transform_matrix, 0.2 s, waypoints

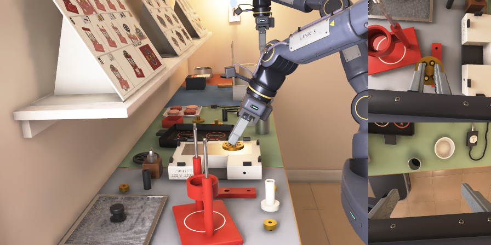R 375 -561 317, 0 0 -100, 0 -100 0, 110. L 469 62 174, 50 -3 -87, -4 -100 1, 15. Base. Camera 430 1012 500, 16 -95 -28, -99 -15 -7
right matrix: 1.000 0.000 -0.001 0.375 0.000 -1.000 0.000 -0.561 -0.001 0.000 -1.000 0.317; gripper: 0.110
left matrix: 0.866 -0.039 0.498 0.469 -0.030 -0.999 -0.025 0.062 0.498 0.007 -0.867 0.174; gripper: 0.015
base: 0.000 0.000 0.000

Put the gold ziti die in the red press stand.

right matrix: 1.000 0.000 -0.001 0.375 0.000 -1.000 0.000 -0.561 -0.001 0.000 -1.000 0.318
left matrix: 0.861 0.118 0.495 0.478 0.101 -0.993 0.061 0.118 0.499 -0.003 -0.867 0.182; gripper: 0.009
